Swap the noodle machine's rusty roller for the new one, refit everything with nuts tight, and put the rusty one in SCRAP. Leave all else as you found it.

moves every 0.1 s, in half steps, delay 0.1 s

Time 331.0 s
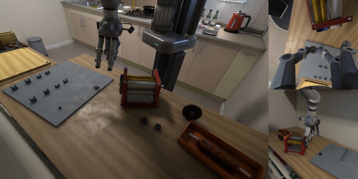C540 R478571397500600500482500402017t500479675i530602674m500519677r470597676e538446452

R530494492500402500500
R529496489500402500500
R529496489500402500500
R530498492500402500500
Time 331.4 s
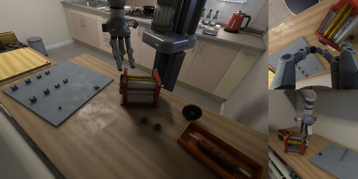C540 R485570395500600500555500417017t500479675i530602674m500519677r470597676e538445457

R528500491500404500500
R527500490500410500500
R526500492500420500500
R520500496500440500500
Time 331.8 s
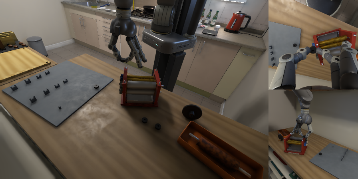C540 R491570393500600500597500476017t500479675i530602674m500519677r470597676e538444459

R512500497500460500500
R506500496500480500500
R501500498500494500500
hold
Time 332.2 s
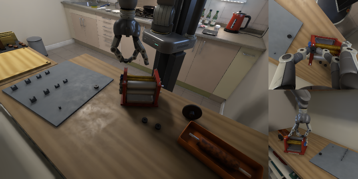C540 R495570392500600500600500509017t500479675i530602674m500519677r470597676e539444460

hold
hold
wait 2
Ri500507496r500514492
Rr500517490
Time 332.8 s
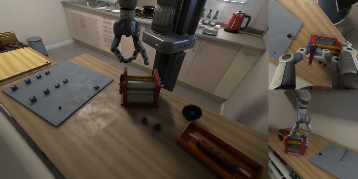C540 R494570392500600500600500510017t500479675i530602674m500519677r470597676e538444460

Rr500516490
Ri500506496r500514489
R500498500500498500500i500506496r500512490
Ri500506495r500511490
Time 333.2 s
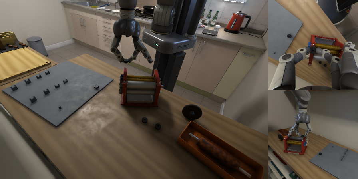C540 R494570392500600500600500510017t500479675i530608671m500519677r470617663e538444460

Ri500506495r500507494
Ri500506495
hold
hold
R502506501500488500500
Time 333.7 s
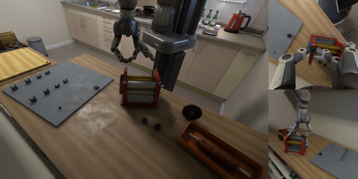C540 R494570392500600500599500511017t500479675i530610669m500519677r470626655e538444460

R502512501500472500500e501502489
R499518502500456500500
R500522500500448500500
R499520502500458500500
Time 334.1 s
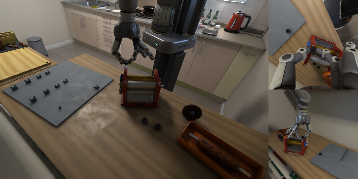C540 R495573392500600500594500535017t500479675i530610669m500519677r470626655e538444458

R500514500500470500500
R500512500500484500500
R500514500
R500514500
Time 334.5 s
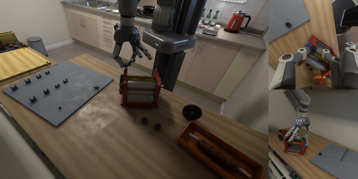C540 R495576392500600500585500553017t500479675i530610669m500519677r470626655e537445457

R500512500500504500500
R499506502500516500500
R499502502500532500500
R500502500500556500500
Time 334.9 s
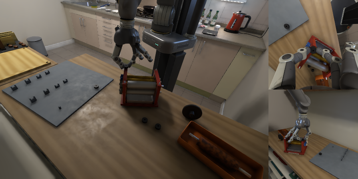C540 R495578392500600500589500545017t500479675i530610669m500519677r470626655e536445455

R500502500500576500500
R499502502500588500500
R499502502500596500500
R499502502500598500500e516502490
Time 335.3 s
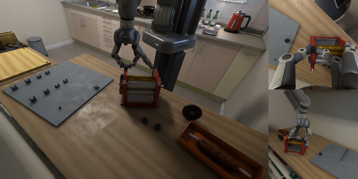C540 R495578392500600500599500488017t500479675i530610669m500519677r470626655e537445454

R499502502500598500500
R500502500500600500500
R499502502500600500500
R499502502502600501500
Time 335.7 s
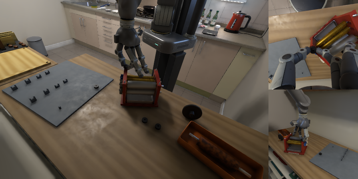C540 R495578392500600499563499423017t500479675i530610669m500519677r470626655e540446453

R499502502502600501500
R499502502500600500500
R499502502500598500500e519504487
R499502502500598500500
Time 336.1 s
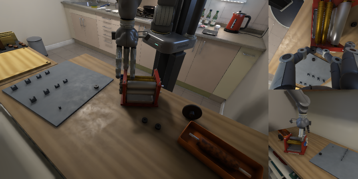C540 R495578392500600500492500400017t500479675i530610669m500519677r470626655e542446451

R499502502500600500500
R499502502500600500500
R499502502501600498500
R499502502501600498500e522506481
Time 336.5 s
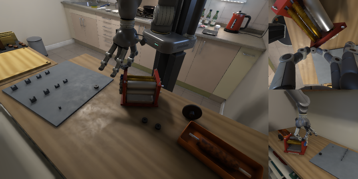C540 R495578392500600499426500433016t500479675i530610669m500519677r470626655e546447449

R499502502500598500500
R499502502502598501500
R499502502500600500500
R499502502500600500500
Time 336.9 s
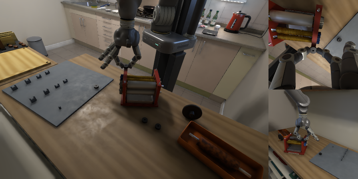C540 R495578392500600500400500503016t500479675i530610669m500519677r470626655e551448445

R501500503501600498500e534514474
R499502502501600498500
R499502502500598500500
R501500503500598500500
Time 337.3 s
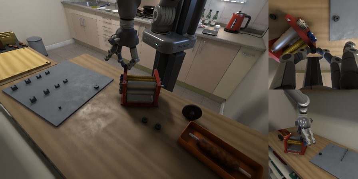C540 R494578392500600500430500571016t500479675i530610669m500519677r470626655e558451440

R501502503500600500500
R499502502500600500500e550534459
R499500502500596500500
R499500502500590500500
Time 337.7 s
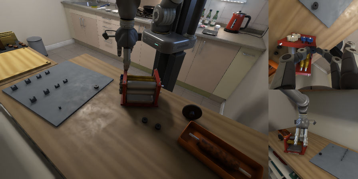C540 R495578392500600500499500600016t500479675i530610669m500519677r470626655e567456433

R499502502500582500500
R500500500500562500500
R500500500500540500500
R499500502500520500500
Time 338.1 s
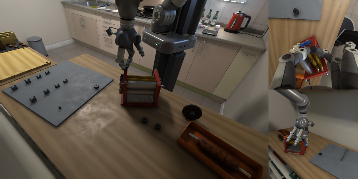C540 R495578392500600500552500586017t500479675i530610669m500519677r470626655e576464426

hold
hold
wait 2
Rt500514495i500503498m500478491
Rt500499500i500501500m500499500
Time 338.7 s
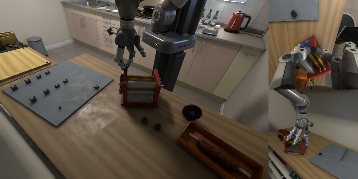C540 R495578392500600500556500583017t500479675i530610669m500519677r470626655e577466424

Rt500499500m500501500
R500502500t500498500m500502500
R500502500t500497500i500498501m500503500
Rt500494500i500503498m500507500
Rt500493500i500509493m500507500r500499501
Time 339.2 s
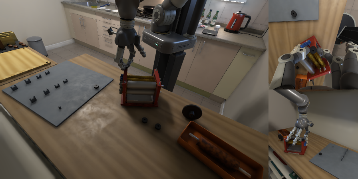C540 R495578392500600500556500583023t500476675i530610669m500522678r470626655e577466424

Rt500496500i500512491m500505500
Ri500510492
Ri500507494r500499501
R500498500500492500500
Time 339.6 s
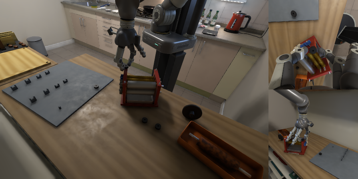C540 R495578392500600500556500583034t500470675i530621661m500528678r470626656e577466424

R500498500500478500500i500502498
R500496500500456500500i500503497
R500494500500434500500
R499496502500418500500
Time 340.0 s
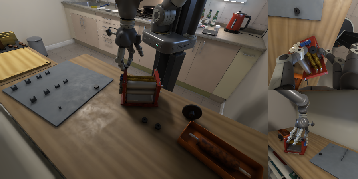C540 R495578392500600500540500592035t500470675i530622659m500528678r470625657e575463427

R499498502500408500500
R500498500500404500500
R500498500500404500500
R500500500500404500500
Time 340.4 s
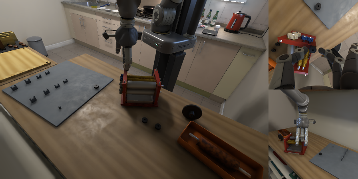C540 R495577392500600500472500596035t500470675i530622659m500528678r470625657e565454436

R500500500500402500500
R500500500500402500500
R500500500501404498500
R500498500500404500500
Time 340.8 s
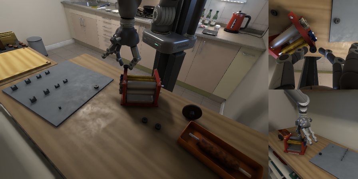C540 R495577392500600500413500550035t500470675i530622659m500528678r470625657e556449443

R500498500500402500500
R501500503500402500500e481494513
R500500500500402500500
R500500500500404500500
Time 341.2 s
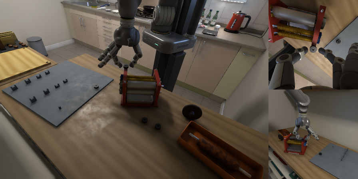C540 R495577392500600500403500475035t500470675i530622659m500528678r470625657e550447447

R499500502500404500500
R499500502501402498500
R500500500500402500500
R500500500500404500500
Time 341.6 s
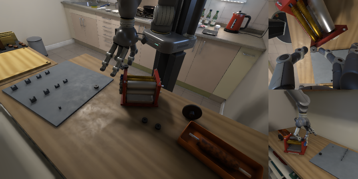C540 R495577392500600500447500415035t500470675i530622659m500528678r470625657e545446450

R500500500500404500500
R498498499500402500500e491500505
R500500500500402500500
R502500501500402500500
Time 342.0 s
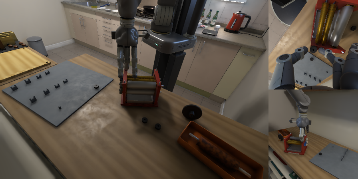C540 R494577392500600500520500402035t500470675i530622659m500528678r470625657e542446452

R499500502500402500500
R498500499500402500500
R500500500500402500500
R500500500500404500500
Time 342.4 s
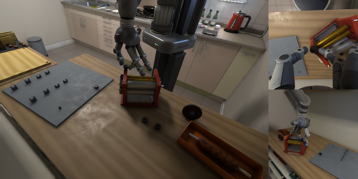C540 R495577392500600500583500444035t500470675i530622659m500528678r470625657e539445454

R500500500500404500500
R500500500500406500500e497500503
R500500500500412500500
R500500500500428500500
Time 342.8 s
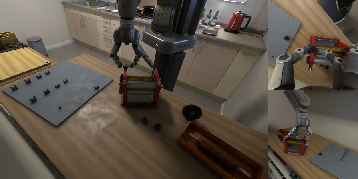C540 R494577392500600500599500515035t500470675i530622659m500528678r470625657e537445455

R499500502500450500500
R500502500500470500500
R500500500500488500500
R500500500500498500500
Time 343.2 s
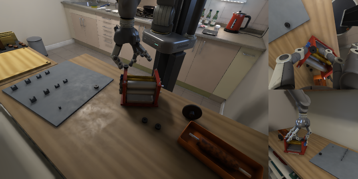C540 R494577392500600500584500554035t500470675i530622659m500528678r470625657e536445456

hold
hold
Rt500508500i500503498m500492500
Rt500511500m500488500
Rt500508500m500493500
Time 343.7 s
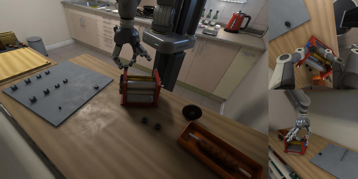C540 R494578392500600500584500555028t500473676i530623658m500525678r470625657e536445456

Rt500506498i500499501m500490496r500497502
Rt500516493i500493506m500475488r500493506
Rt500525488m500461479r500493506
Rt500527487i500492506m500460478r500492506
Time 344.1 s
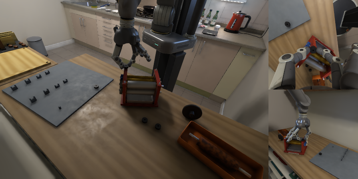C540 R494578392500600500584500555019t500478675i530621661m500520677r470621660e536445456

Rt500527488i500492506m500459478r500492506
Ri500492506r500492506
Ri500492505r500492505
Ri500492505r500492505
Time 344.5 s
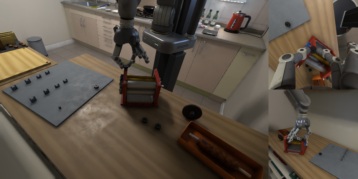C540 R494578392500600500584500555018t500478675i530611668m500520677r470611667e536445456

Ri500514489r500515488
Ri500516489r500516489
Ri500515488r500515488
Ri500508493r500507494
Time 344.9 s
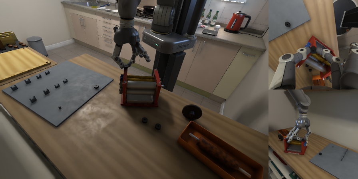C540 R494578392500600500584500555018t500478675i530621660m500520677r470621660e536445456

hold
Ri500506495
Ri500502497
hold
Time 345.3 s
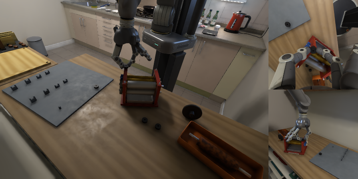C540 R494578392500600500584500555018t500478675i530626656m500520677r470626655e536445456

hold
hold
R503498499500516500500
R503498499500534500500
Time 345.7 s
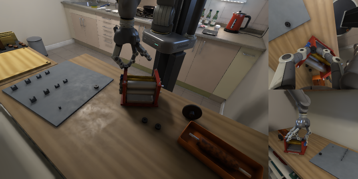C540 R494578392500600500585500553018t500478675i530625656m500520677r470626655e536445456

R503500499500556500500
R501500498500574500500
R501500498500588500500
R501500498500596500500
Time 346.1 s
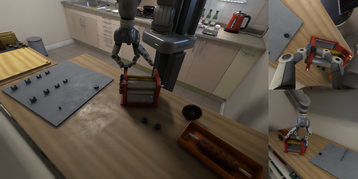C540 R495578392500600500600500509018t500478675i530625656m500520677r470626655e537445455

R501498498500598500500e514500489
R499498497498598499500
R499500497498598499500
R498500499500598500500
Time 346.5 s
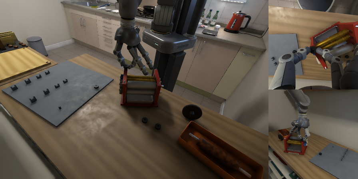C540 R495578392500600500578500438018t500478675i530625656m500520677r470626655e540445453

R498500499500598500500
R496500498500598500500
R496500500500598500500e516504490
R496500500500598500500
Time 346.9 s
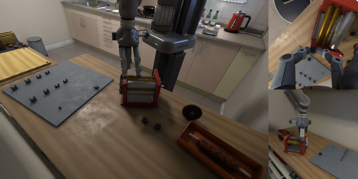C540 R495578392500600500513500401018t500479675i530625656m500520677r470626655e542446452

R497500501500598500500
R497500503499598502500
R497500503499596502500e520502489
R497500503500596500500
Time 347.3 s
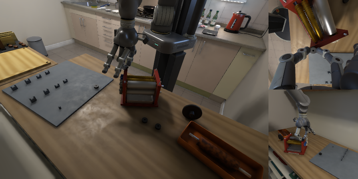C540 R495578391500600500441500419018t500479675i530625656m500520677r470626655e545446450

R497500503500598500500
R497500505500598500500
R497500505500598500500
R497500505500598500500e528508482
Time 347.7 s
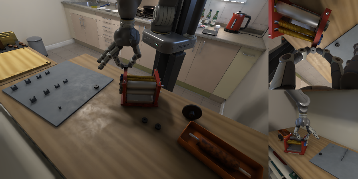C540 R495578391500600500402500482017t500479675i530625656m500520677r470626655e549447447

R499500506502598501500
R500500504502598501500
R500500504500598500500
R502500505500598500500
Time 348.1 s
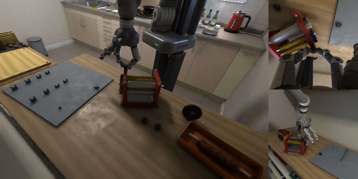C540 R494578391500600500417500555017t500479675i530625656m500520677r470626655e556450442

R502500505502596501500e543522469
R503500503502596501500
R503500503500598500500
R503500503501598498500
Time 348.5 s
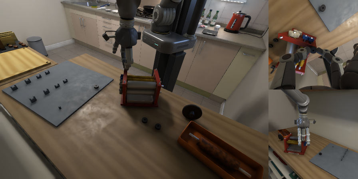C540 R494578391499600500477500597017t500479675i530625656m500520677r470626655e564454436

R504500502501590498500
R504502502500580500500
R504500502500562500500
R504500500501542498500
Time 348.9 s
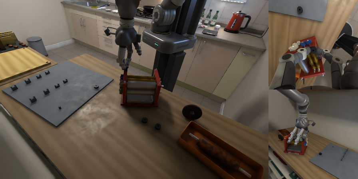C540 R494578392500600499542501591017t500479675i530625656m500519677r470626655e574461428

R504500500501520498500
hold
hold
Rt500520492i500500501m500468485
Rt500507498m500489496
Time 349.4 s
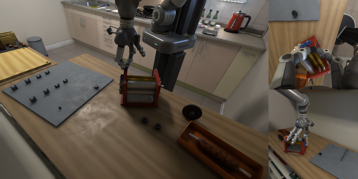C540 R494578392500600500554501584017t500479675i530625656m500519677r470626655e576464426

Rt500499500i500499500m500501500
Rt500498500i500500499m500502500
Rt500497500i500500499m500502500
R502502501t500497499m500503499
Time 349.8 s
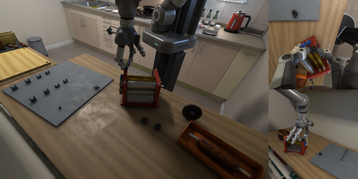C540 R494577392500600500554500584022t500476676i530624656m500522678r470626655e576464426

Rt500494500i500501500m500505500r500499501
hold
Ri500500501
hold
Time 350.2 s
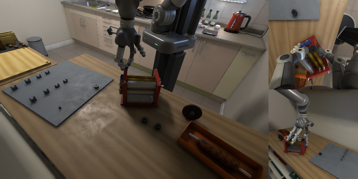C540 R495578392500600500554500584031t500471675i530626655m500526678r470626656e576464426

R500500500500498500500m500501500
R500500500500486500500
R500498500500468500500
R499498502500444500500
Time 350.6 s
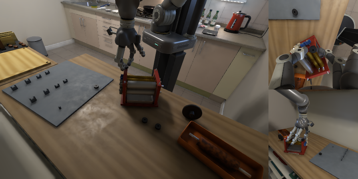C540 R495578392500600500550500587034t500470675i530625656m500527678r470625656e576464426

R499498502500426500500
R499498502500414500500
R498498499500406500500
R500498500499402502500
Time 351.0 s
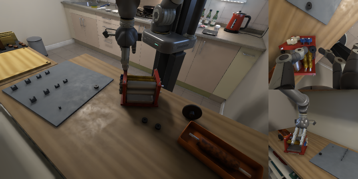C540 R495578392500600500498500600034t500470675i530625657m500528678r470625656e568457433

R500500500499402502500
R500500500500402500500
R500498500500404500500
R500498500500404500500e470486522
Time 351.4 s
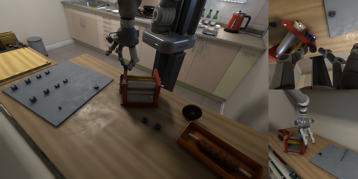C540 R495578392500600500429500570034t500470675i530625657m500528678r470625656e558451441

R500500500500402500500
R500500500500402500500
R499500502500402500500
R499500502500402500500
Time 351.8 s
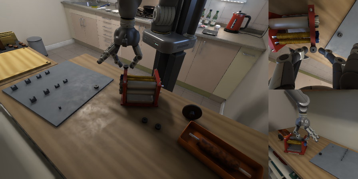C540 R495577392500600500400500502034t500470675i530625657m500528678r470625656e552448446

R500500500500404500500
R500500500500404500500e487498509
R500498500500402500500
R502498501500402500500
